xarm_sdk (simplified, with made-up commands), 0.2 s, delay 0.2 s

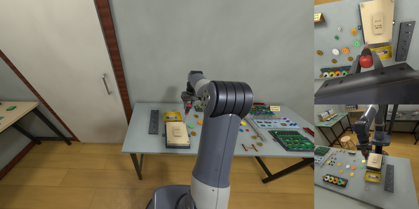R 575 -51 1024, 1 -1 -100, -16 99 -1, 32. Base. Camera 26 155 1505, 77 1 -64, 2 -100 0
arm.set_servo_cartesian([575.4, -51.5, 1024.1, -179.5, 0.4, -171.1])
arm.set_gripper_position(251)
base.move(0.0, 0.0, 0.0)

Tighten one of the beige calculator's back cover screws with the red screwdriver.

arm.set_servo_cartesian([575.8, -51.9, 1027.4, -179.6, 0.4, -167.6])
arm.set_gripper_position(181)
